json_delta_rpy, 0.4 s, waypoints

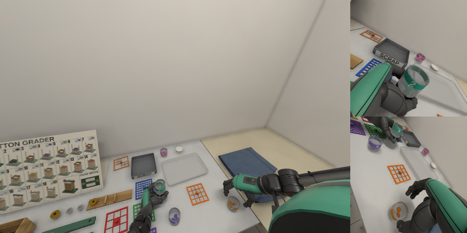R 245 -385 80, 0 1 -100, 88 47 0, 59, tips 15 10 124, 24 84 125, 7 84 125, -10 40 66, -21 39 59. L 416 -115 45, 30 -87 -40, -94 -33 0, 27, tips 15 -24 123, 23 -63 124, 7 -68 124, -10 -43 56, -22 -42 51. Base. Camera 104 -36 618, 80 -35 -48, -39 -92 2

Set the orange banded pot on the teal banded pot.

{"right": {"position": {"x": 2.0, "y": 0.3, "z": -41.7}, "rotation": {"roll": 0.0, "pitch": 0.1, "yaw": 0.4}, "thumb": {"thumb_x": 0.1, "thumb_y": -0.2, "thumb_z": 0.0}, "index": {"index_x": 0.0, "index_y": 0.2, "index_z": 0.0}, "middle": {"middle_x": -0.8, "middle_y": 0.0, "middle_z": 0.0}, "ring": {"ring_x": 0.0, "ring_y": -0.1, "ring_z": 0.0}, "little": {"little_x": 0.2, "little_y": 0.0, "little_z": 0.0}}, "left": {"position": {"x": 0.3, "y": 0.2, "z": -0.7}, "rotation": {"roll": -0.1, "pitch": 0.2, "yaw": 0.0}, "grip": 0.13, "thumb": {"thumb_x": 3.7, "thumb_y": -30.7, "thumb_z": -10.0}, "index": {"index_x": -1.8, "index_y": 13.1, "index_z": -4.2}, "middle": {"middle_x": -1.8, "middle_y": 18.1, "middle_z": -7.0}, "ring": {"ring_x": 0.3, "ring_y": 0.2, "ring_z": 0.1}, "little": {"little_x": 0.7, "little_y": 0.8, "little_z": 0.9}}}
